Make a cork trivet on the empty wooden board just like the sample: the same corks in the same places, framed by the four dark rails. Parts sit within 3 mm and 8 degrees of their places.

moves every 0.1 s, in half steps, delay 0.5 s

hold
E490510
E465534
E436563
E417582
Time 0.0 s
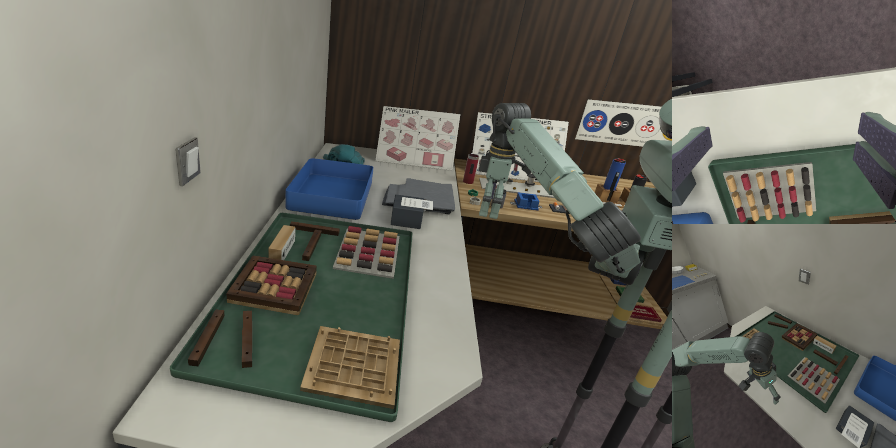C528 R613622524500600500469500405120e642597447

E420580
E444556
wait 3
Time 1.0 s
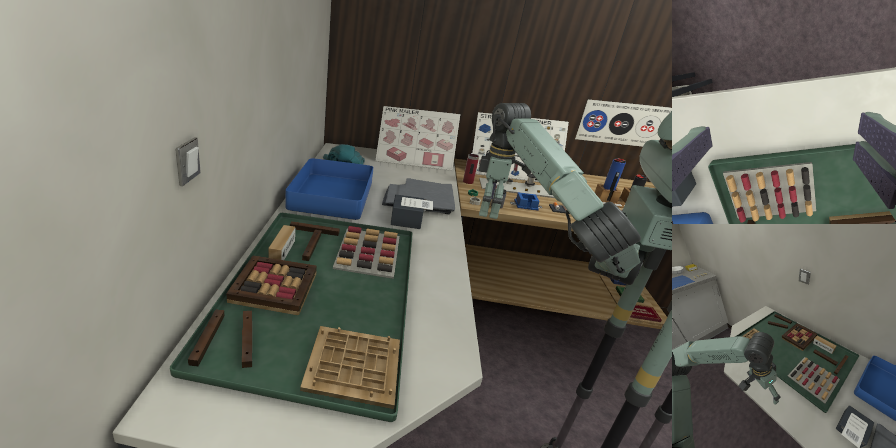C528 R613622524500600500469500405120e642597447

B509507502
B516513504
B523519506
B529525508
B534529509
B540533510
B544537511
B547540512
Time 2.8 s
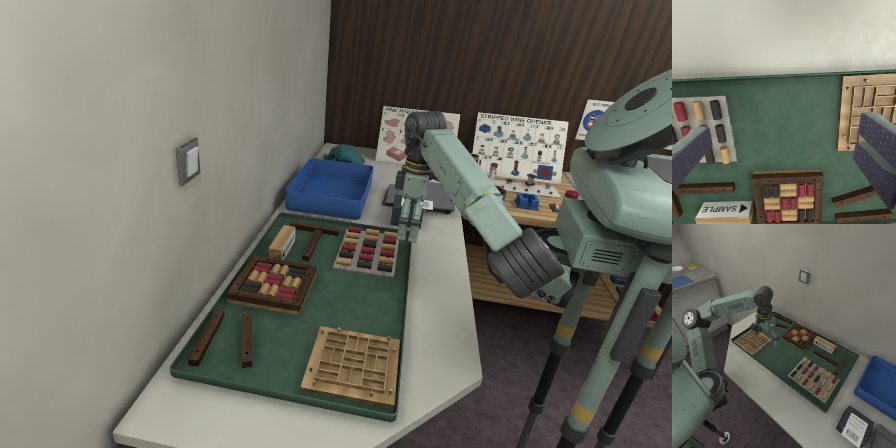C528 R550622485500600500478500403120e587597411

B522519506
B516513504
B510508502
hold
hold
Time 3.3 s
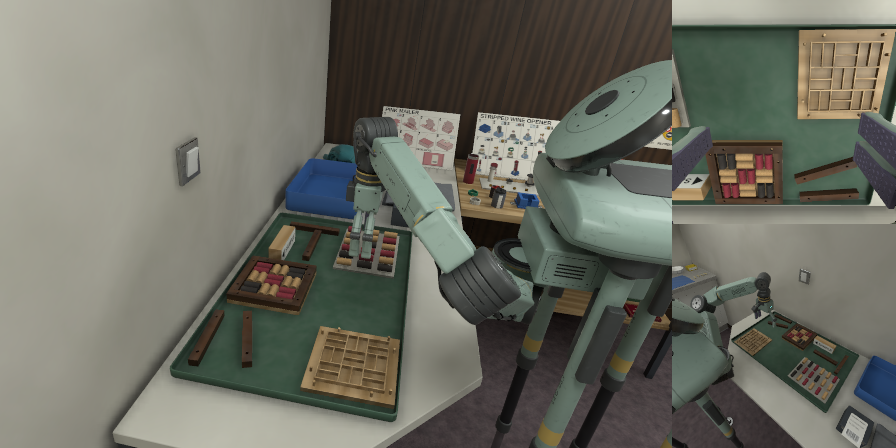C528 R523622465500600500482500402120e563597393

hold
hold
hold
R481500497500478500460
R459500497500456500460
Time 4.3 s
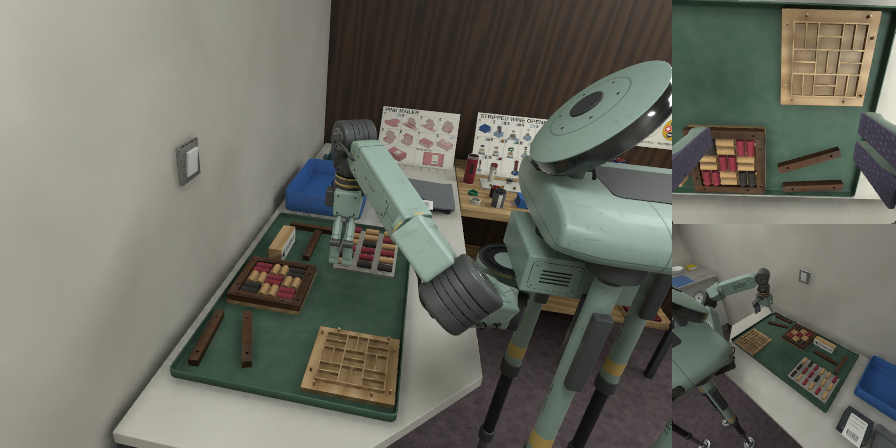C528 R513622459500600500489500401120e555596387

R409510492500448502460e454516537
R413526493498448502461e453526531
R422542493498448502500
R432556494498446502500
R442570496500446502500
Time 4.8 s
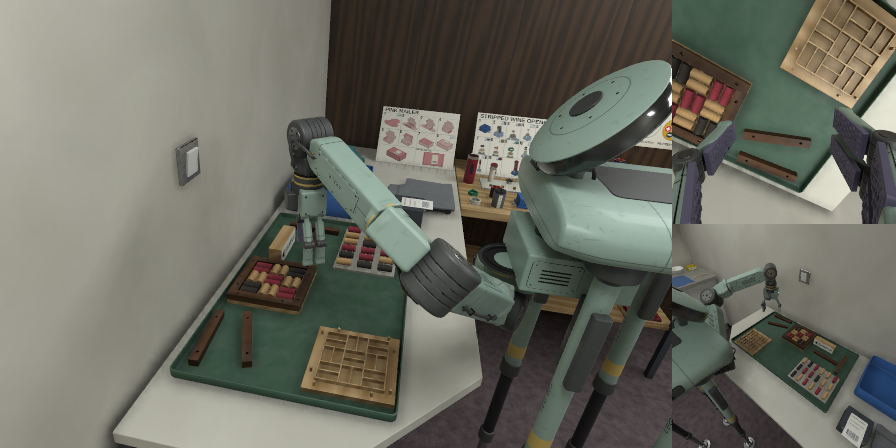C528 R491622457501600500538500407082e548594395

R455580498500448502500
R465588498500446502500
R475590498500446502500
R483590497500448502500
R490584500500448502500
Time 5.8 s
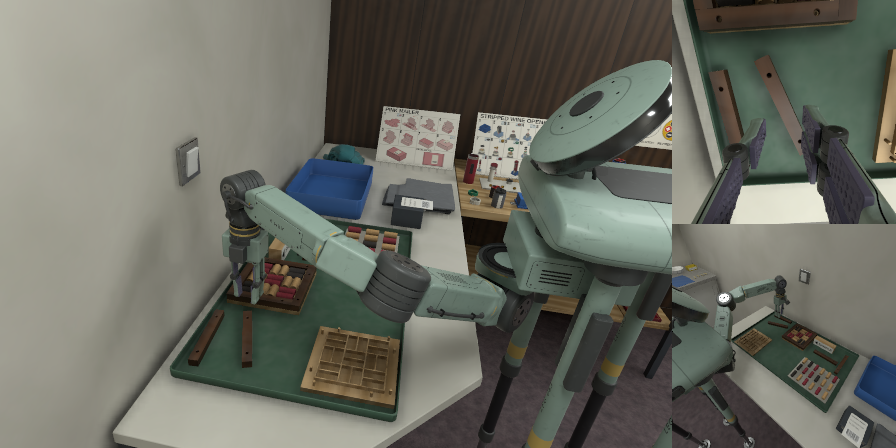C528 R461653454500600500598500480034e533606402

hold
hold
R500516500500500500497
R500532500
R500538500
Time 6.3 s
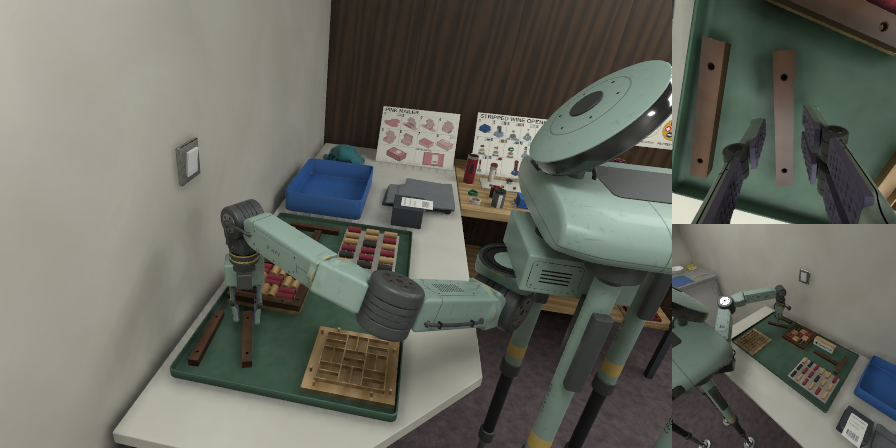C528 R460667454500600500598500518033e532613399

R500532500
R500526500
R500518500
R500510500
hold
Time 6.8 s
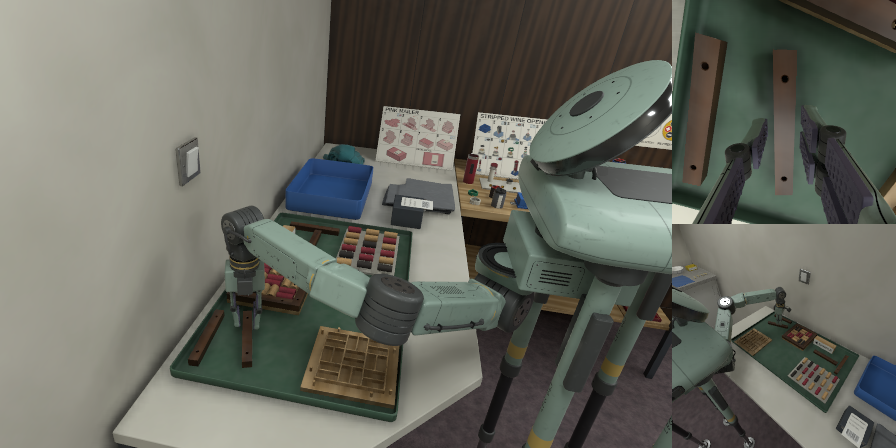C528 R460671454500600500598500518030e531614399

hold
R500498500500500498484
hold
hold
hold
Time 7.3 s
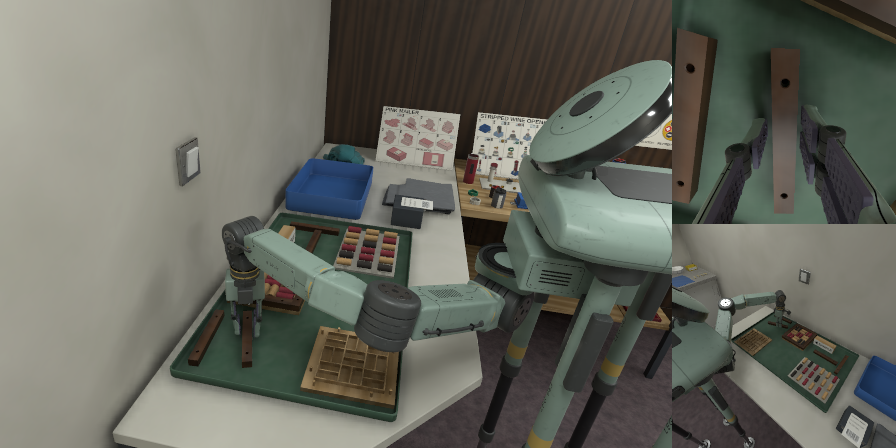C528 R460676454500600500598500518030e531617398

hold
hold
hold
R500500500500500502504
hold
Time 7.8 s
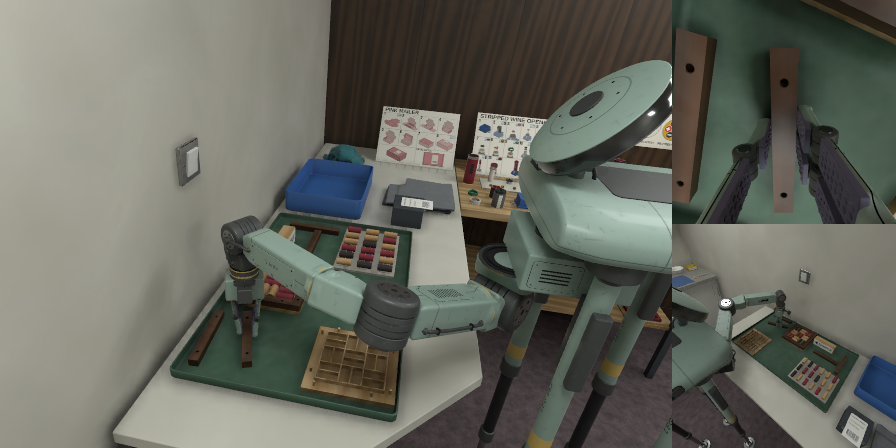C528 R460676454501600500598500518022e531617398

hold
hold
hold
R500476500
R502450500500498500500
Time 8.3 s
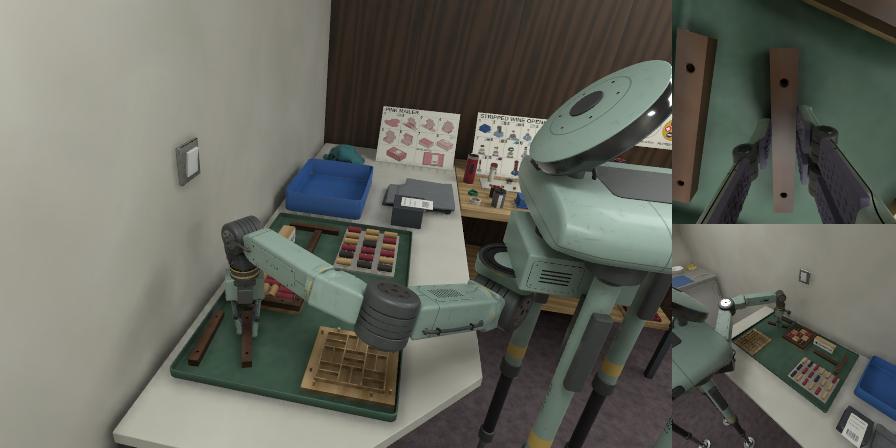C528 R460676454500600500598500518021e531617398

R512440490500480500500
R528446477500462498500
R554460460502454498500
R575476444500452500500e563496432
R586490434500452500500e574508424
R586498432500452498500
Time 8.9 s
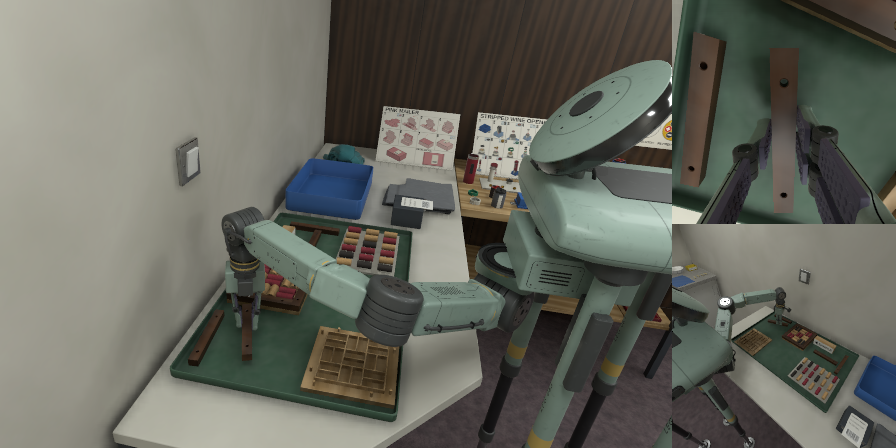C528 R461669454500600500598501521021e532614398

R588500432499452496500e584504437
R590500432502452498500e586520436
R591504429502450498500e596514443
R588504434500450498500e600500456
R583504439500450498500e600494466
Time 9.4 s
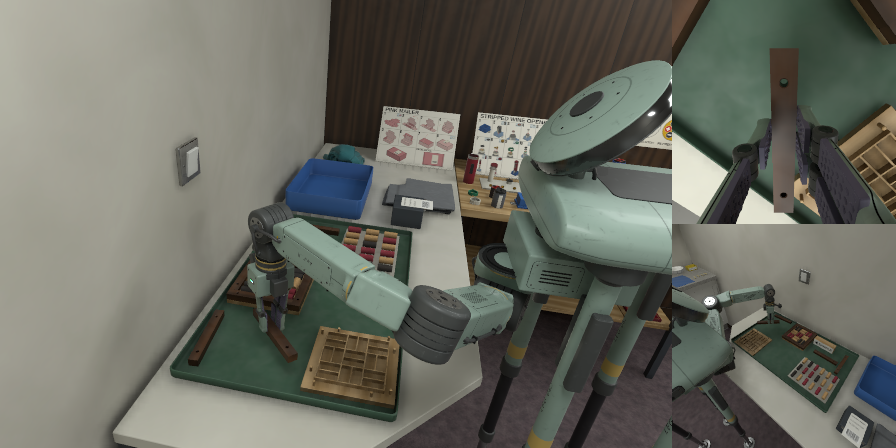C528 R478662440499600500580501560021e546610385

R574506444500452498500
R554512458502458498500
R538516471500466498500
R518510485500480498500
hold
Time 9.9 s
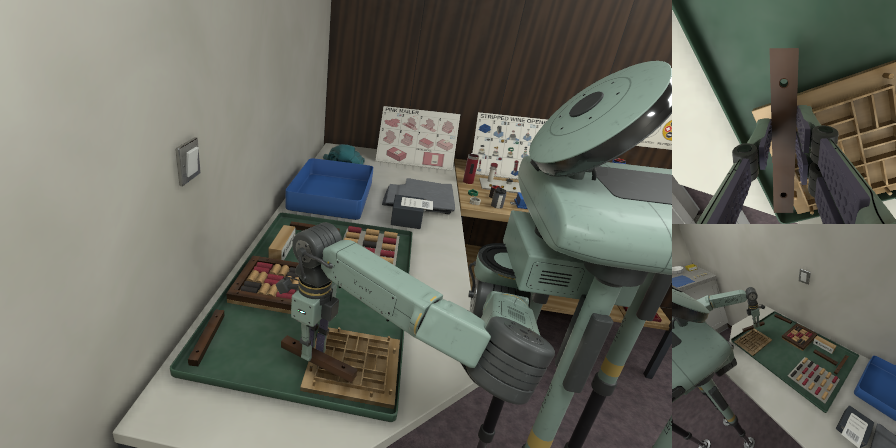C528 R502662422499600500545500589021e571611370

hold
R500500500
R500502500
R500512500
R498522500
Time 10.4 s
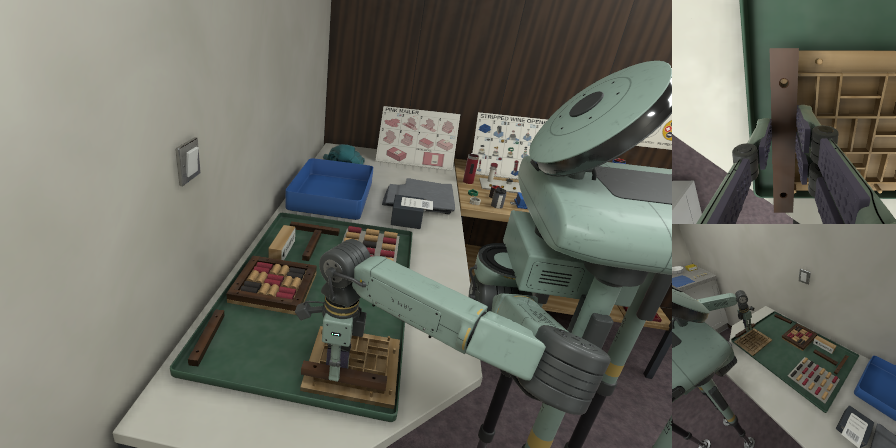C528 R512665414500600500517500599021e588610366

R498522500
R500518502
R500514500
R500512500
R500512500
R500514500
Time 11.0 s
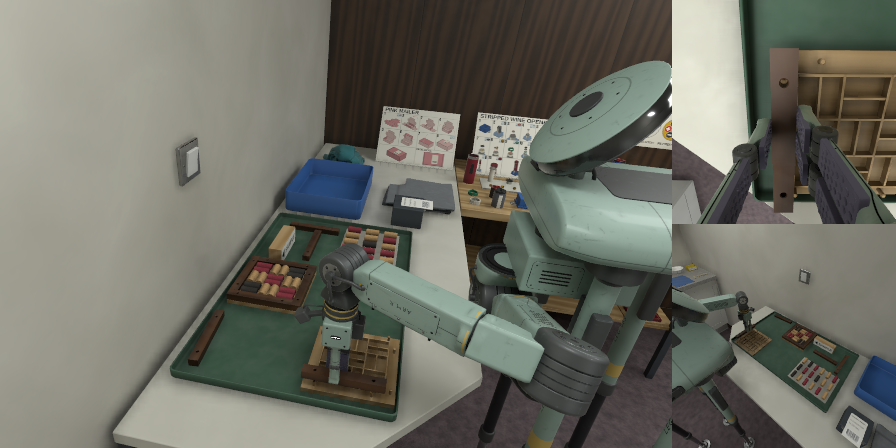C528 R512667414500600500517500599021e588611365

R500512500
R500508500
R500506500
hold
hold
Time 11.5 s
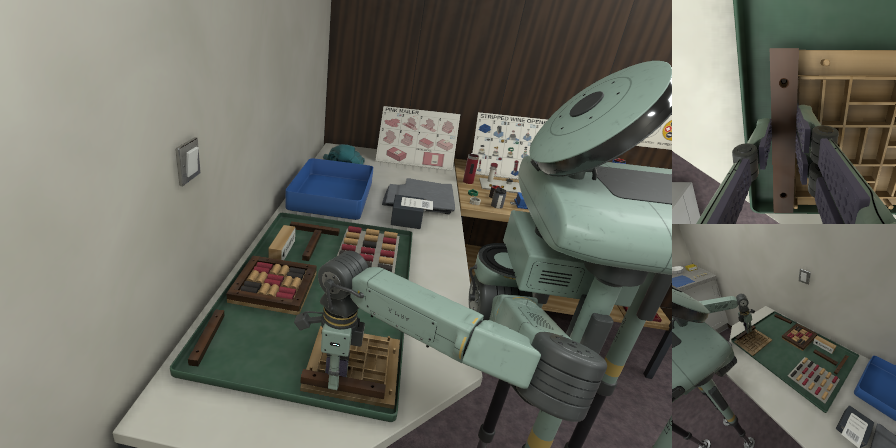C528 R512671414500600500517500599021e588613365

R500500500500500500510
R500500500500500500506
hold
hold
hold
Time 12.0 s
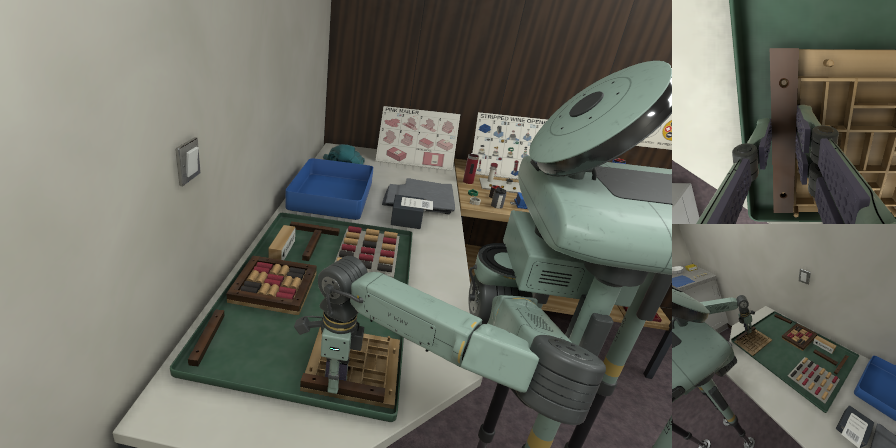C528 R512673414500600500517500599021e588614365

hold
R500486500
R496472501500498500506
R483464505500480500500e485482509
R465462510500460500500e461496509
R438472519500450500500e436496515
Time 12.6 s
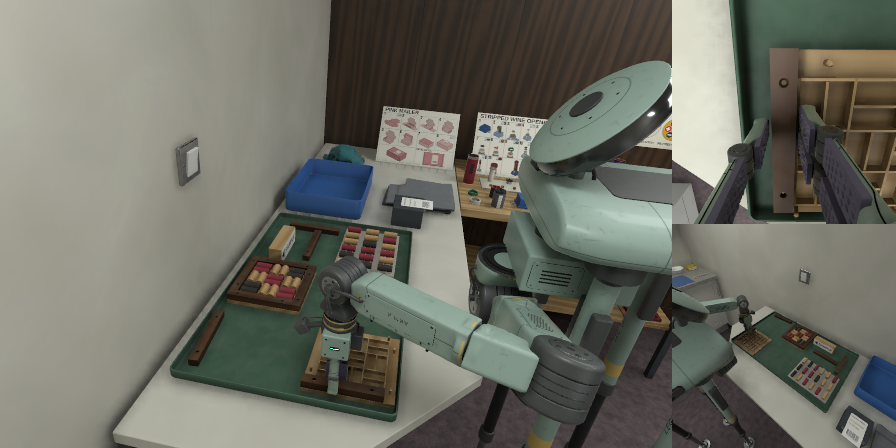C528 R512673414500600500517500599027e588614365

R419486524500450500500e422484528
R409494528498450500500e412496530
R408498528500448500500e408514530
R407502526500450500500e415510535
R407502526498450502500
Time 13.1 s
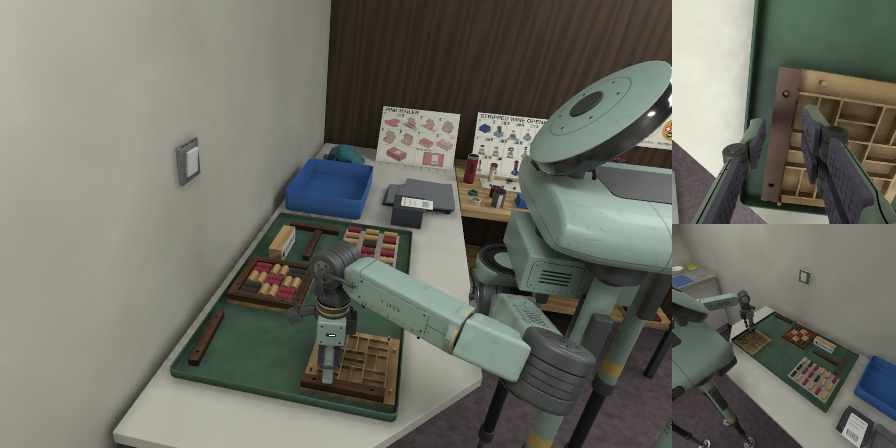C528 R507665416500600500497500600034e584611366

R406500529498450502500
R409500528500450502500
R409502526500450502500
R407502526498450502500
R408502528498450502500
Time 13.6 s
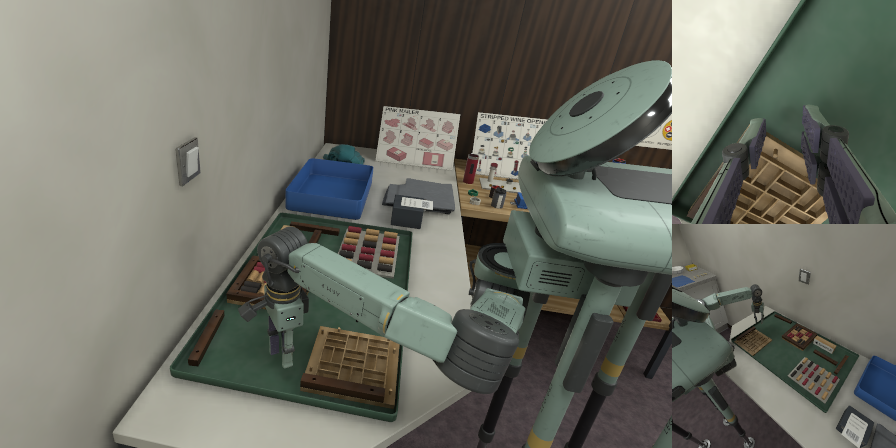C528 R483664423501600500452500588033e561612374

R408502528498450502500
R417506525498450502500
R425508521498450502500
R442510516498456502500
R459512511498464502500
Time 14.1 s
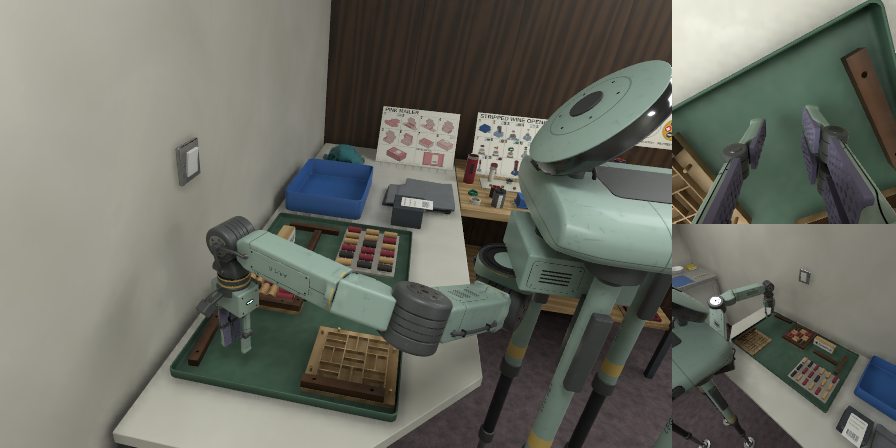C528 R458664430501600500417501557033e541611390

R480510503500480502500
R494504501500494502500
hold
hold
R498514498500500500495
